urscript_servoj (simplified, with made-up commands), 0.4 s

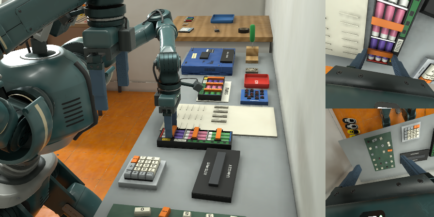R joints 160 52 -117 102 -44 112 -131, 319 -265 327, 0 0 -100, 0 100 0, 110. L joints 116 51 -111 132 -79 79 78, 329 174 40, 0 0 -100, 1 -100 0, 67. Torso joints 264. Base. Camera 564 -907 577, -21 89 -39, 98 22 -4
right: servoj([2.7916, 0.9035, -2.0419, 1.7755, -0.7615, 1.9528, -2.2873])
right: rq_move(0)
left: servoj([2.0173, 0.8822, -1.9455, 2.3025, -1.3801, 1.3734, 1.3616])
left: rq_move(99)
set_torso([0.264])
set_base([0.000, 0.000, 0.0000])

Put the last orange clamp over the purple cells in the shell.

left: servoj([2.0129, 0.8890, -1.9449, 2.3020, -1.3810, 1.3678, 1.3537])
left: rq_move(64)
set_base([0.000, 0.000, -0.0002])
